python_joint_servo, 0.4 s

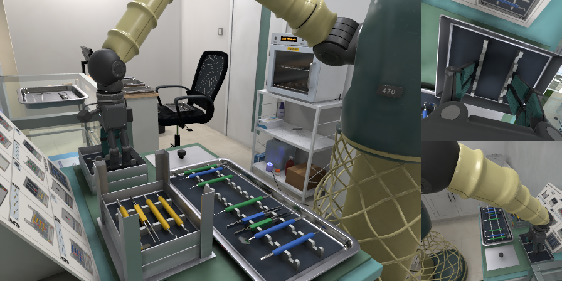R joints 131 33 9 91 -41 -45 23, 799 -451 59, 0 0 -100, -21 -98 0, 78. Torso joints 660. Camera 1109 223 375, -66 -67 -35, -72 69 3
arm.servo_j([2.282, 0.573, 0.154, 1.590, -0.714, -0.780, 0.403])
arm.gripper.move(0.078)
torso.move(0.660)

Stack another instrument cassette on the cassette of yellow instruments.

arm.servo_j([2.278, 0.574, 0.155, 1.587, -0.712, -0.779, 0.400])
arm.gripper.move(0.059)
